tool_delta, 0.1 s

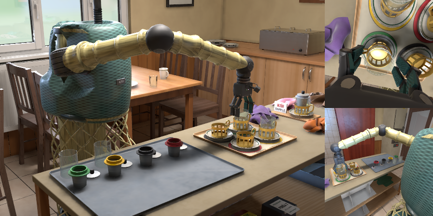R 382 572 1841, 0 100 0, -78 0 -63, 86. Base. Camera 669, 0 29 96, 100 1 0

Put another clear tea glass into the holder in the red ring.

R500501491500500500500 B500500500
